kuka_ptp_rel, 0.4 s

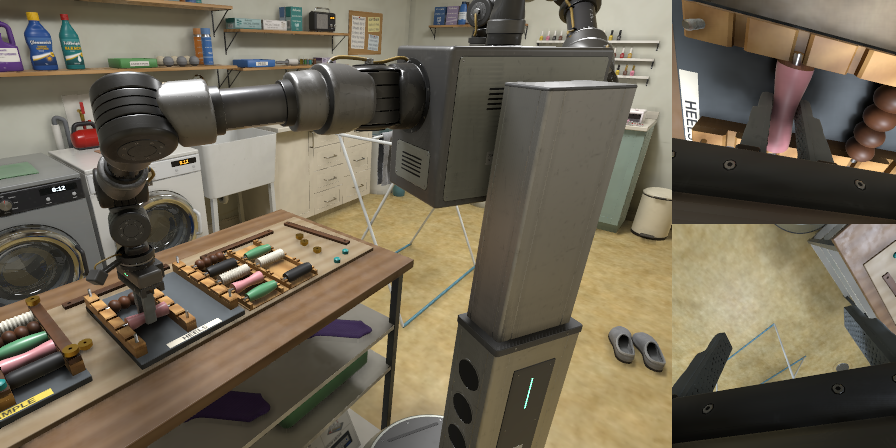R joints 135 33 -90 137 -76 43 -161, 339 -187 453, 0 0 -100, 0 100 0, 110. L joints 84 99 -122 92 -52 -1 19, 207 697 55, -1 1 -100, 89 45 0, 23. Torso joints 832. Base. Camera -610 589 582, 85 -34 -40, -36 -93 1

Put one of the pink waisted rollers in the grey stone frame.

R: PTP_REL {A1 0.00, A2 -0.13, A3 0.01, A4 -0.06, A5 0.01, A6 0.01, A7 0.06}
L: PTP_REL {A1 -0.17, A2 0.01, A3 -0.66, A4 -0.62, A5 1.37, A6 1.02, A7 -0.49}
L: GRIP(34.8)
